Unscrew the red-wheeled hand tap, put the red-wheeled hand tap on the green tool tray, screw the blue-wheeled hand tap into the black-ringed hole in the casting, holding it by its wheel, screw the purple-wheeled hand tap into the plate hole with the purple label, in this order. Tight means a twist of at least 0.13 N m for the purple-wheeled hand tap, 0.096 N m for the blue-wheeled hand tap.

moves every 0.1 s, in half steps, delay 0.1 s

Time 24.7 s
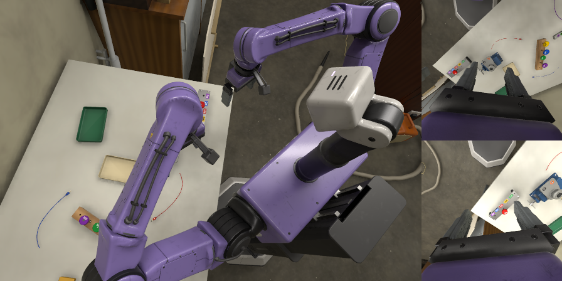C568 R535673361500600500425500434094e615615383 L493654305500600500413500450053e465633233

R595494595 L517566597500648500500e451544614
R606494605e614562533 L520570602502654499500e455556621
R610494605e610580538 L519572600502656499500e461568627
R613494605e605590533 L519572600502658499500e470582631
R611494606e595598528 L517572601502658499500e482584627
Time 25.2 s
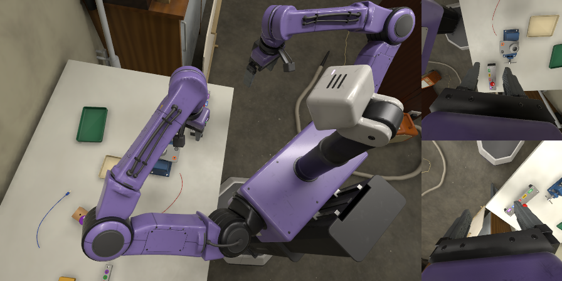C568 R554671380499600500425499434094e635625389 L496668325500600499413500549052e456641255

R612496608e587594514 L518572603502658499500e496576616
R607496604e576584504 L517572601502656499500e507566603
R601496596e567572496 L519572600502656499500e515562598
R584504580e551560496 L517572601503656501500e521562592
R564510562e536554498 L517572601503658501500e527562589
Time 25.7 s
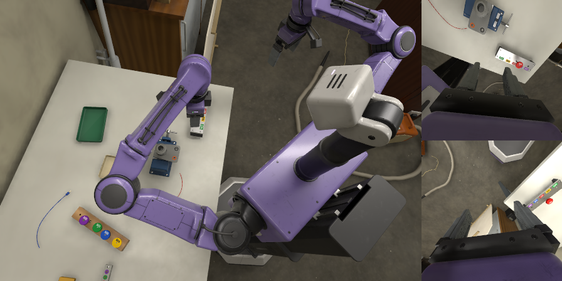C568 R576671401499600500425499434094e653643393 L500682345501600499505501600052e455656279

R543514542e522542501 L516572602503658501500e533560585
R524514525e511528503 L516572599503658501500e539558579
Re504514502 L516572599503656501500e543558577
L516574595503654501500e545554569
L513574581503638501500e541562555
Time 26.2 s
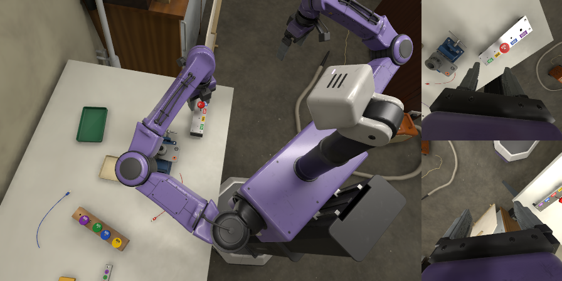C568 R583673408500600500425500434094e658652392 L504697366500600499591500541052e462668296

L509572559503614501500e535560540
L505556536503574501500e522548522
L501536518e510526508
L500518507e504514502
hold
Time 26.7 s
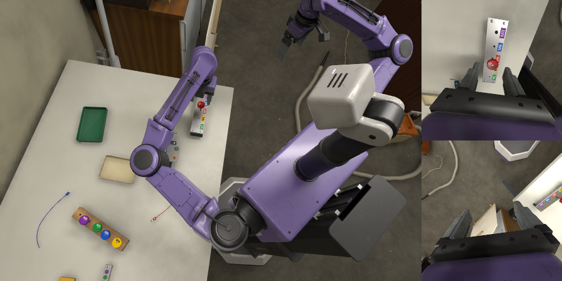C568 R583673408500600500425500434094e658652393 L505709375500600499598500479052e468678304

hold
hold
hold
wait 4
L502514496500510500500
L503528494500520500500
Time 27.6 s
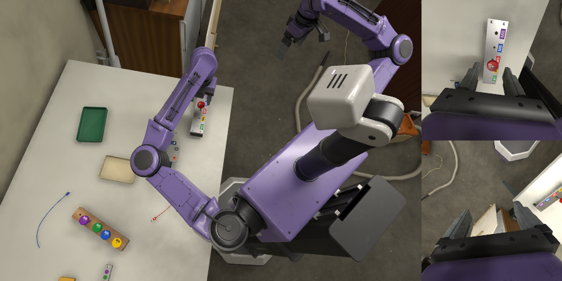C568 R583673408500600500425500434094e658652393 L505709376500600500598500479052e468679304

L503546494500532500500
L502550496500536500500
L502544499500530500500
L502530499
L500516500
